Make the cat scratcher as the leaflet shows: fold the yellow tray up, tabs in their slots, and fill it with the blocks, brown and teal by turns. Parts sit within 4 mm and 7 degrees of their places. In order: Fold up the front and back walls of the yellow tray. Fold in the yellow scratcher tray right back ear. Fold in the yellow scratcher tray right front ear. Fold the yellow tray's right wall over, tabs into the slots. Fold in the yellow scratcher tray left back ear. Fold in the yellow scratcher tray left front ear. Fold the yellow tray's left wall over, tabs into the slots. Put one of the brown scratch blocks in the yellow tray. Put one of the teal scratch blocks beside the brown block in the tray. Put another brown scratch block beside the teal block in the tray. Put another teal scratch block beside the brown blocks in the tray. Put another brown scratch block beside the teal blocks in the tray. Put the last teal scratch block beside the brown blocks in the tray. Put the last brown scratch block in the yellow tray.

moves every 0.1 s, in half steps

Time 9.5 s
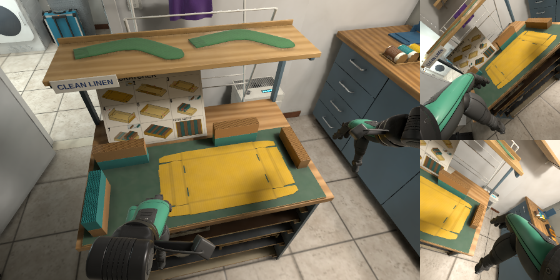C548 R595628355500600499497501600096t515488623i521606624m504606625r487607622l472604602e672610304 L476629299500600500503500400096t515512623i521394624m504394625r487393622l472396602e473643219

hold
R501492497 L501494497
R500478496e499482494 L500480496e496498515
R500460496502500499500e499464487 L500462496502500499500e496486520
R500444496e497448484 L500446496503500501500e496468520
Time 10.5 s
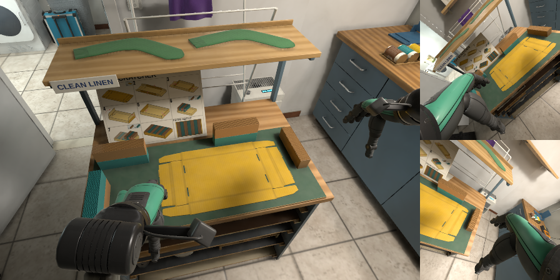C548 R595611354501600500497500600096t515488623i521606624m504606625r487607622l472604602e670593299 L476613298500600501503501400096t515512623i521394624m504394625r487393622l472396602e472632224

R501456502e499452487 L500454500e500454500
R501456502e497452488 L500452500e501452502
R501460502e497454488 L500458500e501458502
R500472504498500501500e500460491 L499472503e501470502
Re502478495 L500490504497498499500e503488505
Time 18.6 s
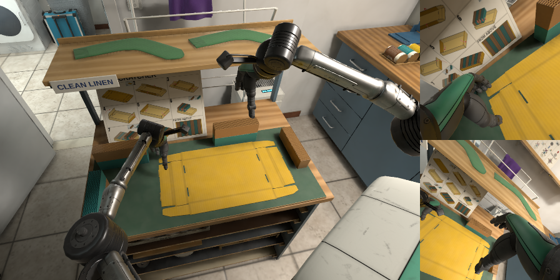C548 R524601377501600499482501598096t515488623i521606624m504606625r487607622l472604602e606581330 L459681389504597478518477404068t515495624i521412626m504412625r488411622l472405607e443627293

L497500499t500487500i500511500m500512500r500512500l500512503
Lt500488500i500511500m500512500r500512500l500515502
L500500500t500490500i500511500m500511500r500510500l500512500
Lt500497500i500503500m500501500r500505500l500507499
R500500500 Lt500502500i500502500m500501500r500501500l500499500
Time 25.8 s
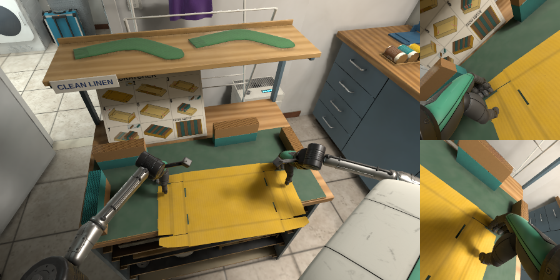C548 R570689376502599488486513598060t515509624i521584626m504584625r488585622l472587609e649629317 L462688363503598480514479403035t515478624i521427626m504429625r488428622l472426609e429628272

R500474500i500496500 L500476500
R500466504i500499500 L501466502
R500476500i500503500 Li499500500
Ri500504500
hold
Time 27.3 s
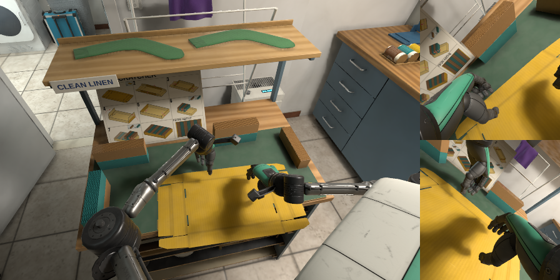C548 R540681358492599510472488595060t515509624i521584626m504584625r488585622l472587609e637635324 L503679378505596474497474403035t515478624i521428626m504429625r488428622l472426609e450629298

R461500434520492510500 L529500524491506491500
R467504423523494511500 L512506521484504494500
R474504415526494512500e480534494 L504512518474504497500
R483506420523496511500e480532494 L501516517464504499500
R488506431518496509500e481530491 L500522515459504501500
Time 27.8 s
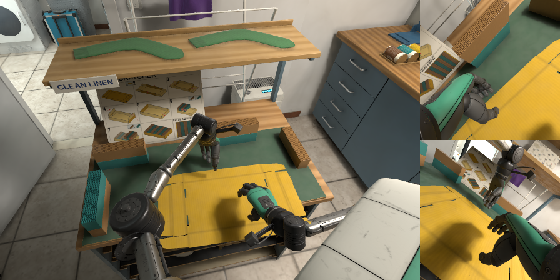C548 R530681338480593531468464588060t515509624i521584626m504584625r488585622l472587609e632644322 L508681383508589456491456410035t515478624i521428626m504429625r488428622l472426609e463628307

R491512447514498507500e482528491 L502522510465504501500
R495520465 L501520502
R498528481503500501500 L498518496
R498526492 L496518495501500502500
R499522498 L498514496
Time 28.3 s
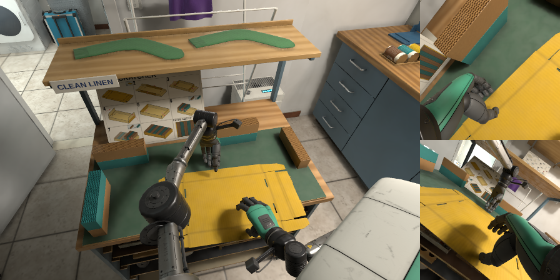C548 R528685330477590537469457585060t515509624i521584626m504584625r488585622l472587609e629649320 L508685384506582442490443418035t515478624i521428626m504429625r488428622l472426609e475627312

R501522502500500500500 L499508498
R501518502 L502502495
L501500484
L501500473
L502500471
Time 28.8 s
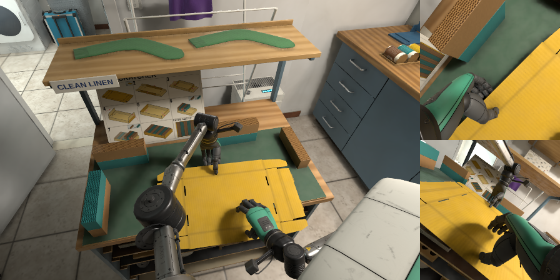C548 R528689330477590536469457585059t515510624i521584626m504584625r488585622l472587609e629650319 L508686381506582443491443418035t515479624i521428626m504429625r488428622l472426609e471629310

R498494505 L502500475
R499476516t500498500 L502500486
R496458539502502504500e503476516
R491452575500506509500e506468517
R482458610500512515500t500501500e503472516
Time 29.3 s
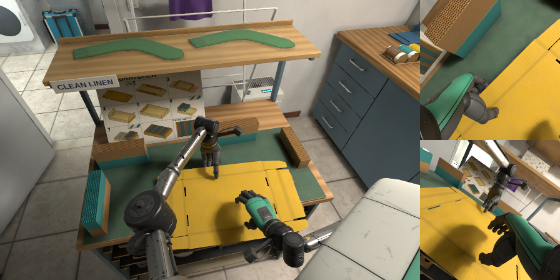C548 R527683338475590537471457585061t515509624i521584626m504584625r488585622l472587609e630646322 L508687377506582442491443418035t515479624i521428626m504429625r488428622l472426609e467630308

R476468634498518521500t500501500e493480514
R467480643498522525500e475492514
R455488640498524529500e454504515
R452500621499522527500e444510513
R462512595499516518500e451512509
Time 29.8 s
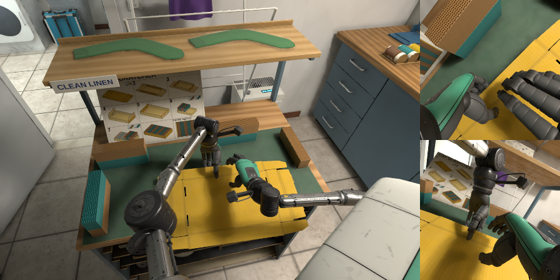C548 R519678369465585540494455589060t515509624i521584626m504584625r488585622l472587609e622645325 L508686377506581442490443418035t515479624i521428626m504429625r488428622l472426609e467630308

R477522566500508509500e467510504
R489534534e481512498
R497540512e490514493
R499540503e494514492 Lm500499500
R501538502503502501500e493516494 L502492499i501503499
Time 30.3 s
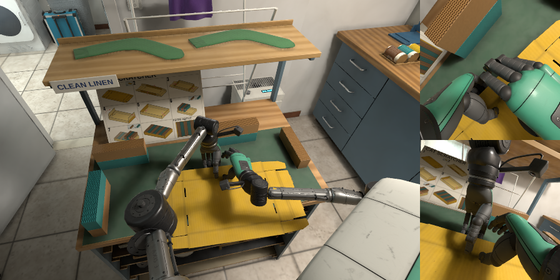C548 R515684381462583542501455590059t516511624i521584626m504584625r488585622l472587609e618647325 L508686377506581442491443418036t515479624i520425626m504428625r488428622l472426609e468630308

R500530504506502499500 L502482499
R498522505509504500500t498497501 L502472495502500499500i501506499
R499514507509504500500 L504464485506500499500i501508500m500502500e466486489
R502514504509504500500t497494501 L506468475511500499500i500510499m500504499
R503516505511504499500 L509472472513500499500i500513499m500507499r500503499
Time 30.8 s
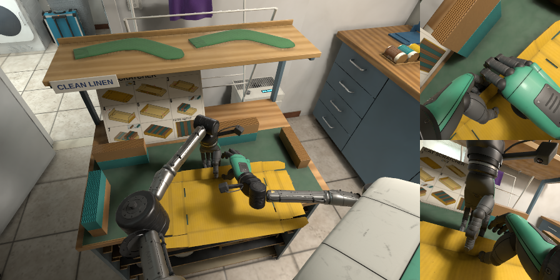C548 R515685382462580546503452587059t517510625i521584626m504584625r488585622l472587609e617648325 L508683375506583444492445417043t515479624i521419626m504422627r487424622l472425609e462629306

R501518506512506501500t496496500 L510480469511500499500i500516498m500509498r500505499
R502520510512506501500 L511484471511500499500i501519497m501511497
R504522509511504499500t495501500 L509488482508502498500i501522496m501513496r501506499
R504520505t496504500 L506490508503502497500i501524496m501515496r501506498
R504520500505504497500t495506501 L503490534i500526495m501515495r501506498
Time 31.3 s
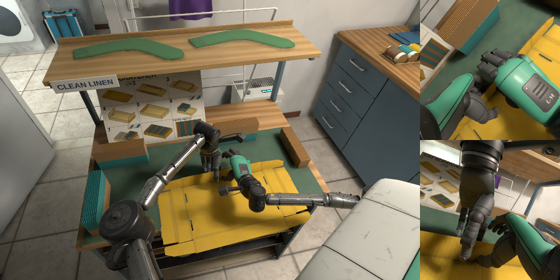C548 R515684382461578550505448585065t516504624i521584626m504584625r488585622l472587609e617649324 L508682371506586450493451413042t515479624i521419626m503424626r488428621l472426609e456630303

R503518497t495506501 L499488551505502497500i500526495m501514496
R505506491504502498500t495505500 L499486549516502497500i500522495m501509497r500499501
R504488485 L497480541531504495500r500497501
R506472475504500498500 L493470528544510491500i499510497m500495502
R508470459503498497500t500499500e514490502 L491460515557518485500i500492502m499492503
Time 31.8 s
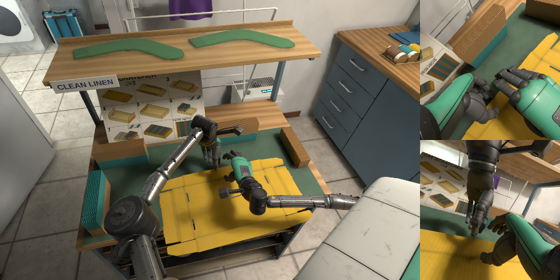C548 R516683379463578551505447585058t512511624i521584626m504584625r488585622l472587609e618650324 L508679383508594466487467406022t515478624i521445621m505436623r488428621l472426609e456629303

R514476440503494492500t503498500e523490498 L494462505554520484500i500485504m499492502
R521484422503490488500e531492495 L497476499533512489500i500485503m500496501
R532490402503486483500e540494490
R542494386502482477500e543494489
R538496396502484479500e537496489
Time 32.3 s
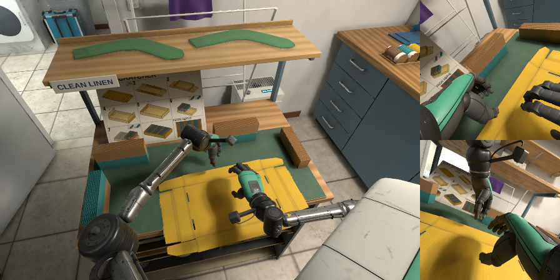C548 R522678358467580550491445583060t515510624i521584626m504584625r488585622l472587609e626648322 L508674384514598489477492403035t515478624i521429625m504428625r488428621l472426609e447632295

R521498440500490487500
hold
R499500498 L498500501
R500500500500500500500
hold
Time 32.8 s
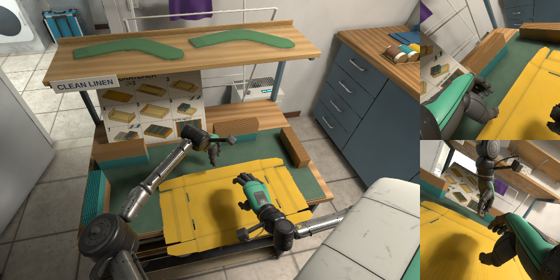C548 R525678350470582549484445582060t515509624i521584626m504584625r488585622l472587609e628647322 L508674384514598489477492403035t515478624i521428625m504428625r488428621l472426609e447632295

hold
hold
B492502500
B478505501
B462509502
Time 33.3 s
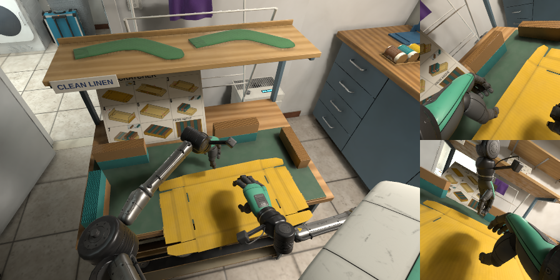C548 R525679348470582548484446583060t515509624i521584626m504584625r488585622l472587609e628647318 L508675382514598488477491403035t515478624i521428625m504428625r488428621l472426609e447632292

B451511502
B446513502
B448512502
R499502503 B458510502
B473506501
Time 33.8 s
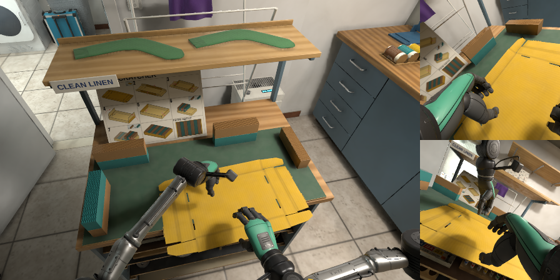C548 R523678318469582549483445582060t515509624i521584626m504584625r488585622l472587609e627647293 L505673352514598489478493403035t515478624i521428625m504428625r488428621l472426609e446632265

hold
hold
hold
hold
hold
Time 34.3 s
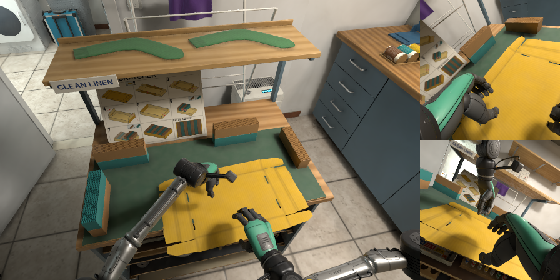C548 R523679319469582548483446582060t515509624i521584626m504584625r488585622l472587609e626648291 L505674353514598488478492403035t515478624i521428625m504428625r488428621l472426609e446632263

hold
hold
hold
hold
hold
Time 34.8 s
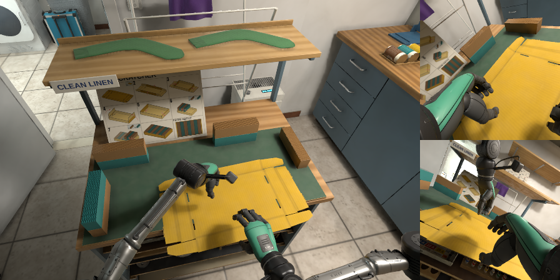C548 R523678318469582548483445582060t515509624i521584626m504584625r488585622l472587609e626648291 L505674352514598489478492403035t515478624i521428625m504428625r488428621l472426609e446632263

R543512483517496503500t500501500m500499500r500499500 L534518487528498494500t500502500i500498500m500498500r500498500l500498500
R577528471531492505500t500505500i500494500m500493500r500493500l500494500 L565536474550496488500t500507500i500493500m500493500r500492500l500493500
R569552473536494506500i500490500r500490500l500490500e562510458 L567548469545498488500t500512500i500488500m500488500r500488500l500488500
R532562488530498508500t500505500i500496500r500495500l500496500e512522474 L543544483527500492500
R503558505519500507500t500504500i500496500m500495500r500496500l500497500 L514550496512500497500
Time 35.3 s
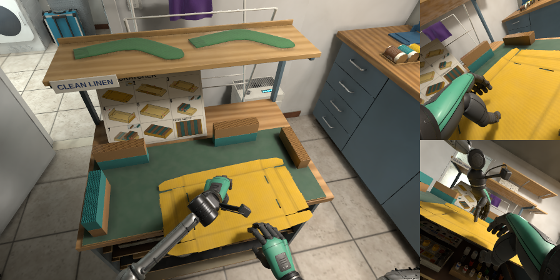C548 R534688314464567565484427566048t515515624i521577626m504578625r488577622l472579610e637649284 L517683348522596516479521404057t515489624i521417625m504417625r488416621l472414609e442641255

R493540523511502504500t500504500l500498500 L501550502
R487520543t500504500 L498542501
R488504554t501505499i500496499 L501532497
R492484539t500501500i500499500 L499534498
R499470516498500501500e505482511
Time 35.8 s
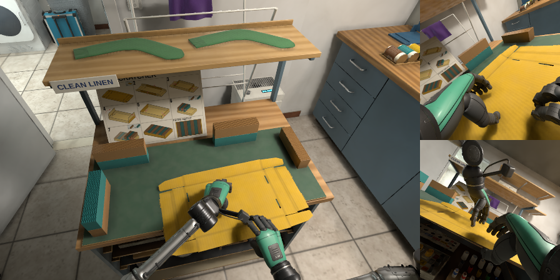C548 R531690323464565567485425564040t515519624i521573625m504574625r488575622l472577609e634651284 L517687348523596517479522405057t515489623i521416625m504416625r488416621l472413609e443644254

R499464507493498499500 L499532503t501503502
R497464512488498497500t500502500
R494466520481498491500t500506500 Lt500503502
R493466528475496489500t501510500 L500532500502500499500t500503501
R489470534470494487500t501515499 Lt500504501
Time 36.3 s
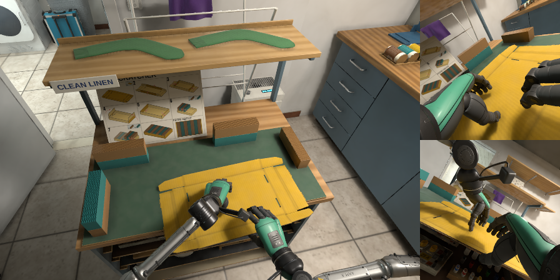C548 R531683326466576556479436574052t513507625i521574626m504574625r488575622l472577609e636645287 L517687348522596516479521404056t515487625i521416625m504416625r488416621l472413609e444643254

R487478539465494487500t503518499 Lt501506500
R487486539462494485500t504520498e493456528 Lt501507500
R488494536465496485500t505522498e488458527 Lt501509500
R488496527473496490500t505523497 Lt502511501
R491498515483498492500t506523497 Lt502513501
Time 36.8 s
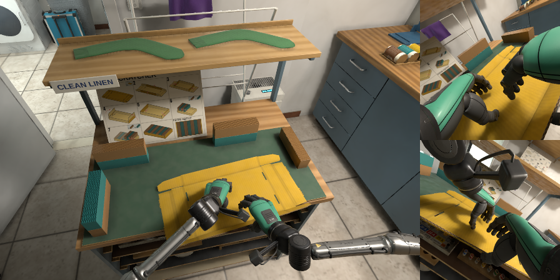C548 R529682332473591532470461587047t512512624i521574626m504574625r488575622l472577609e635636293 L517687349522596517479521405052t513483624i521416625m504416625r488416621l472413609e444644254

R497506495486498493500t507524497 Lt503515501
R503516474483498492500t508524496 L499524498t503517500
R504528465476498491500t508521496 L498510496t504518500
R504532465473496490500 L500494496t504520500
R502522477479498492500t504509498 L500492496t504519499
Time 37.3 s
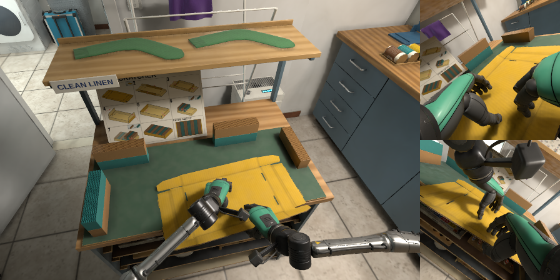C548 R530688326479596517466476591028t518531622i521574626m504574625r488575622l472577609e635635293 L517687348522596516479521404062t515493625i521416625m504416625r488416621l472413609e443643254

Rt502504499 L501494497
R501502497497500499500t500498501 Lt501504499
Rt499495502 Lt499499500
Rt499493502 L500500500t499496500
Rt498492501 Lt499493501
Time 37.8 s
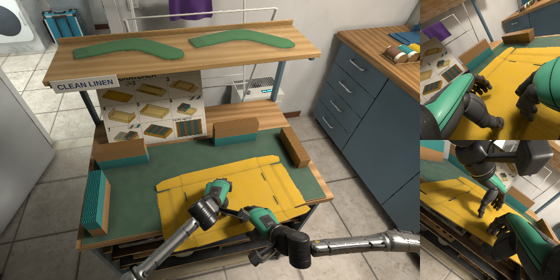C548 R530689324480597513466481592031t518528624i521574626m504574625r488575622l472577609e634635293 L517686348523596517479522405069t517500624i521416625m504416625r488416621l472413609e443643254

Rt497491501 Lt498491501
Rt497493501 Lt498492500
L499496503
Rt499498500 L499478512
L495462531499500498500t500499500
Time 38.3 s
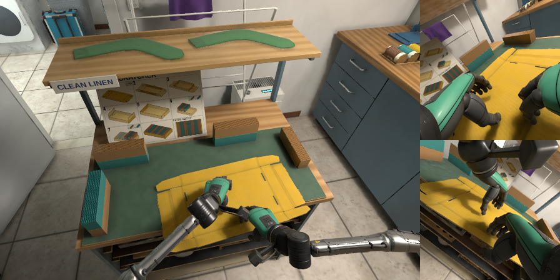C548 R530689324480597513466481592039t515520624i521574626m504574625r488575622l472577609e634635293 L517683350523596517479522405060t515491624i521416625m504416625r488416621l472413609e443643254

L486464579497500497500
L477478623494498496500e559468574
L476490634491498495500
L478500618487500495500
R497502508495498498500 L485524577478504499500
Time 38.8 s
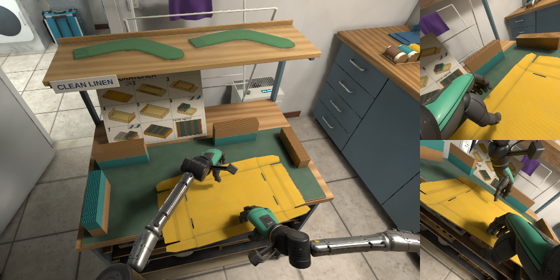C548 R531689324480597513466481592040t515519624i521574626m504574625r488575622l472577609e634635293 L512680378525596508480513403060t515491624i521416625m504416625r488416621l472413609e458636270

R493504514491496495500 L494546540471506504500
R489506518489494494500 L500552509485504505500
R490506520487494495500e483484515 L502542490507498501500
R490502520481494493500 L498526486517496499500
R490496520474494488500 L499512489
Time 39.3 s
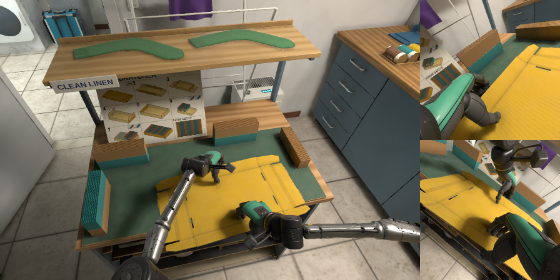C548 R528690328485599499460495592042t515516625i521574626m504572624r488575622l472577609e631632296 L512688379524597505479510403058t515488624i521413625m504416625r488416621l472413609e466637274

R490494522469496486500m500503501 Li500502501
R491494524466496485500t500505500
R493492523466496485500t501504500m500504502 Lt500504501i500505501
R493492523466494485500t501508499i500497499m500501501r500495500l500495500 Lt501505501i500505500
R491490524481496493500t501513498i500495499m500500501r500494500l500493500 L504514489502498499500i500505500
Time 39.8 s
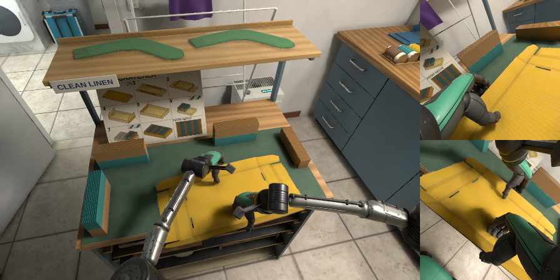C548 R527688331498596474458523588045t515512625i521573625m504571624r488573621l472576609e622627301 L512688379524597505479510403058t515488624i521413626m504416625r488416621l472413609e466637274

R492486526506500504500t501518498i499493499m500499500 L508514479504498498500t501506500i500505500
R495484527525504511500t501520498e516492497 L510512469500500500500i500506500
R497484526533508514500t501521497i500496499 L514510463496504500500t502508500i501509500
R496488524534510515500t500508500i500508501m500505501r500503500l500503500 L515508462491506500500i502507501e482498491
R495492522536510516500t500508500m500504501r500507500l500507500 L516508464487508501500t500494500i502509502m500501500r500502500l500503500
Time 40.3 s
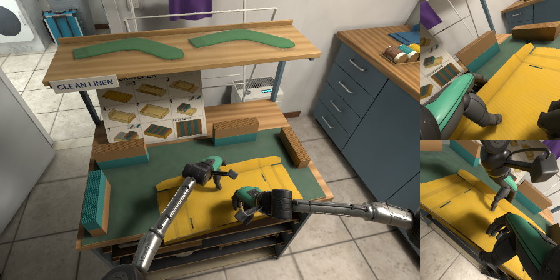C548 R525685337488599493461502592048t515509625i521570625m504573625r488570621l472572610e625627300 L513688372524597503479509403069t516494625i519402624m504416625r488416621l472413609e460638271

R495492522538512515500t499510500i500507501 L515504471488510503500t500484499i501512502m500503500
R497496517540514515500t500517499 L518508476488514503500t500475497i501519502m500506499
R502498495538514515500t500522499 L516512486500512500500t501477496i502523502m500507499
R508502465535512513500t500525499 L510514498518506496500t499512501i502517502m501500500r500498500l500497500
R509508454524508509500t500525498 L504512500533498491500i502515501m500497500
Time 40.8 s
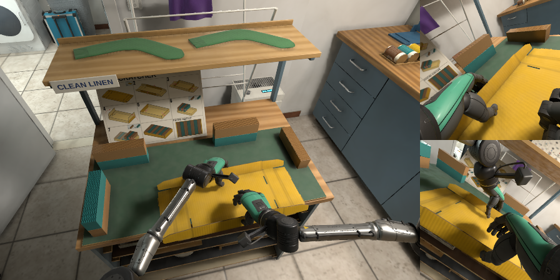C548 R525683336479595521470473592045t514514625i521574625m504574625r488575621l472577609e628633297 L515687371525597505474511404043t516472623i519407624m504419625r488417621l472415609e458638269

R508516459511504506500t501520497 L503506497540494490500i502515501m500496500
R505520482t501515497e502510495 L505500487532494492500t500509500i502514500
R501518506t502509498 L508502474519498493500t500508500i502512500
R498510523t501505500 L510504465504502498500t501510500
R497508526t501504500 L510504460492504502500t502512500i502511500
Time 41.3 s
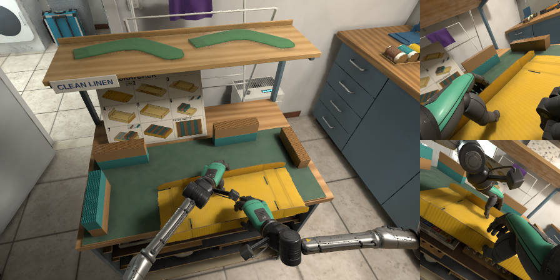C548 R526685332477594526472468591033t515526623i521574625m504574625r488575621l472577609e630635295 L516686367530592524478531407058t515487624i521413625m504415625r488416621l473413609e451644261

R496508524t501503500 L509502463484504503500t501511500
R497508521t501503500 L511502466478506506500t501508500
R500508509505502502500t501504500 L507500490475508507500t500499500i501516499
R505508491508502503500t501505500 L500498520472510506500t500496500i501517499m500501500
R506508475508502503500 L496498544480508505500t499495500
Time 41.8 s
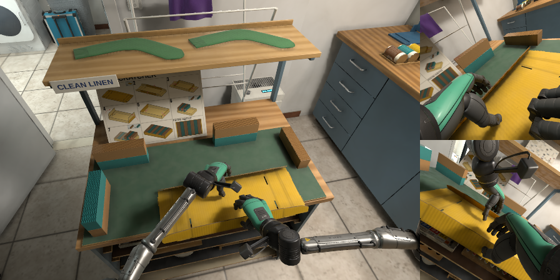C548 R526685332476593528473466590036t515523624i521574625m504574625r488575621l472577609e629636295 L516685365526596506474513404061t516493624i522418625m504415625r488416621l473413609e453640265

R509504467t502503500 L493500552490506502500i500513499
R507496464t501501500e505502497 L490502551
R507490464t500501500 L489500547i499505500e543484531
R505490473t499500500 L493500532500500500500i499500500
Rt499497500 L497496517i499492501
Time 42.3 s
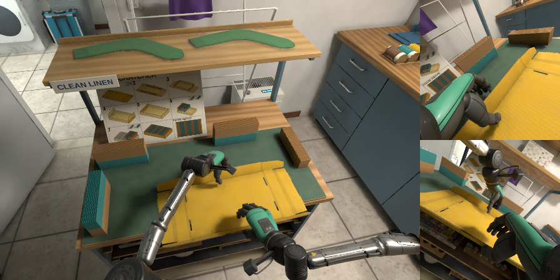C548 R527684325476592530474464590036t516524624i521574625m504574625r488575621l472577609e631636294 L514685376525597503472510405055t515491624i521426625m504415625r488416621l473413609e463636273

Rt499496500 Li499490501
Li500491500
hold
R500486500t500496500i500503500m500504500r500503500l500503500 L494492492502496499500t500502500i500495500m500497500r500497500l500497500
R500444500t500490500i500509500m500509500r500509500l501506500 L475470470510484498500t500508500i500491500m500492500r500491500l500493498
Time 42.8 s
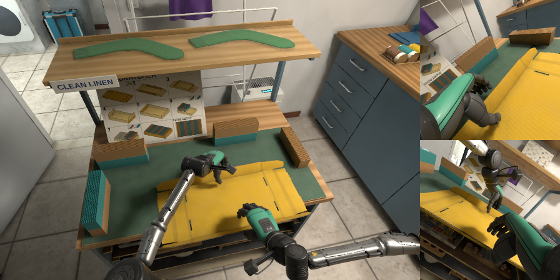C548 R528682325476592529474465590043t515518624i521576625m504576626r488577621l472579610e631636294 L514684376525597505474511404063t515492624i521414625m504414625r488414621l472410609e463636273

R499404498t500490500i500509500m500510500r500509500l500509500 L458448447515474495500t500513500i500488500m500487500r500486500l500490496
R505402506499500498500m500506500e508454512 L461466450514478496500t501516500i500484500m500484500r500484500l500489495
R517424523498500496500e516454506 L481506473t501514499i500487499m500486500r500490500
R542446562494500492500r500501500e535452495 L498538496500498500500r500494500
R567458601489500490500 L502544504t500503499r500496500l499495497
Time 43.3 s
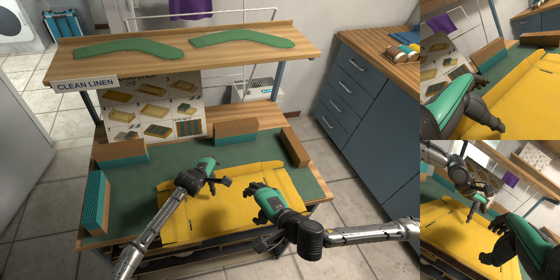C548 R533663333479594527473468591059t515509624i521584625m504584626r488584621l472587610e635626296 L508682368526595515486519403096t515512623i521395624m504394625r488396622l472398604e449638263

R580468626485500487500 L503530503
R584478629487502486500 L502514499
R584488629487502486500 L499502498
R587498632487500486500e504476500
R585506631487500486500 L500506500
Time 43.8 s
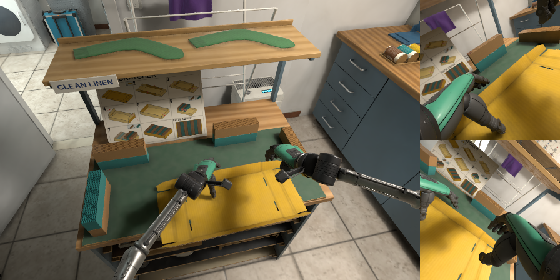C548 R553659362490598516470482594060t515509624i521584625m504584626r488585621l472587610e642618293 L508685368526595515486519403096t515512623i521395624m504394625r488393621l472398603e450639263

R579512624488500488500 L501512502
R560522591490500489500 L500518500
R537530556 L500518500
R515554524498502496500 L499518498
R508578512499502498500
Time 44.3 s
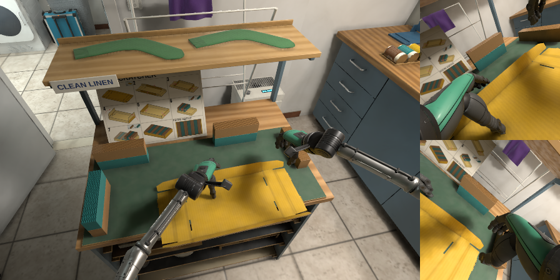C548 R567668382497600508470491595060t515509624i521584625m504584626r488585621l472587610e638618296 L508687369527595514486519403096t516513623i521395624m504394625r488393622l472398603e451640263

R503592505e490528502
R500592504e488526503
R499582503 Lt499499500
R500570500
R504536485
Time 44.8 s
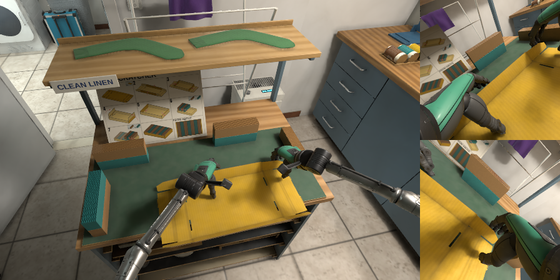C548 R567688382497600508470491595060t515509624i521584625m504584626r488585621l472587610e635625296 L508687369526596513486518403096t515513623i521395624m504394625r488393621l472397603e451640264

R514498463
R506470442
R491464429
R464468431 Lt499498500
R443476443 Lt499498500
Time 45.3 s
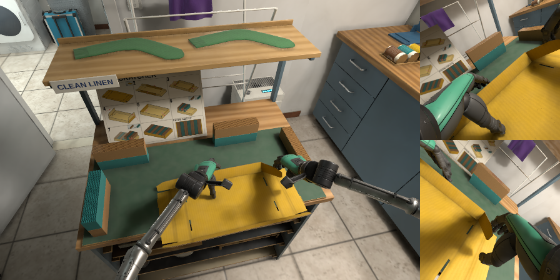C548 R564682367497600509470490595060t515509624i521585625m504584626r488585621l472587610e643624291 L508687369526596513486518403096t515513622i521395624m504394625r488393621l472397603e451640264

R422490465e466498522
R414502485 Lt499497501
R420514508i501499500 Lt499496501
R431522523 Lt499495501
R456518525 L499516498
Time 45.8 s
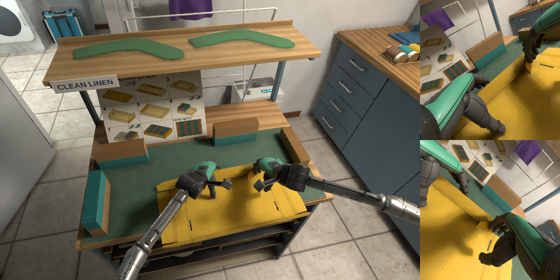C548 R545684367497600508470491595060t515509624i521584625m504584626r488585621l472587610e631626298 L508687368526596513486517403096t515512623i521395624m504394625r488393622l472397603e451640264

R479510516
R514496498
R545482477
R577474480
R595472496e577476462
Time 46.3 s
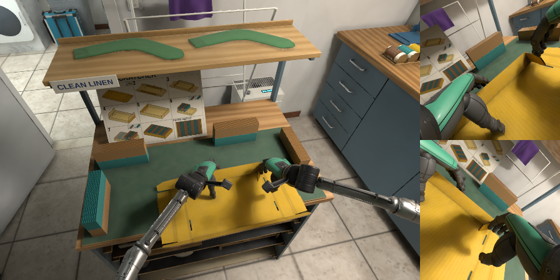C548 R554680364497600509470491595060t515509624i522583625m504584626r488585621l472587610e636626295 L508687368526596513485517403096t515511623i521395624m504394625r488393622l472397603e451640264

R588466477515500504500i499501500e591478445
R565456430538500511500e604488421
R552464394542500514500e602492406
R558484392527500510500
R549518407511500504500
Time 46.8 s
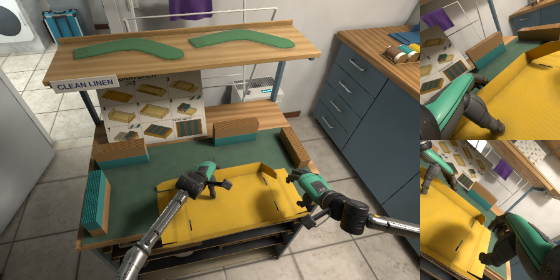C548 R571673346490594533472466590060t515509624i521584625m504584626r488585621l472587610e659622276 L508687368526596513485517403096t515511623i521395624m504394625r488393622l472396603e451640264

R528548423
R510566449
R504570485
R502544519
R499500545
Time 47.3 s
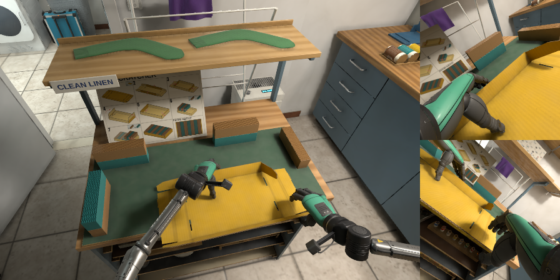C548 R574685339490594533472466590060t515509624i521584625m504584626r488585621l472587610e663625270 L508687368526596513486517403096t515511623i521395624m504394625r488393621l472396603e451640264

R482466557
R461456558
R440460546
R425470528e448506559
R418486505
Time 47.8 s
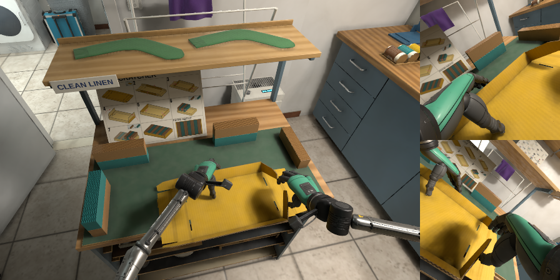C548 R561676350490594533472466590061t515508624i521584625m504584626r488585621l472587610e654626281 L508687368526596513485517403096t515511623i521395624m504394625r488393622l472396603e451640264

R417500483
R429514465t501502500 Lt500496501
R447524456
R468522464
R486514480
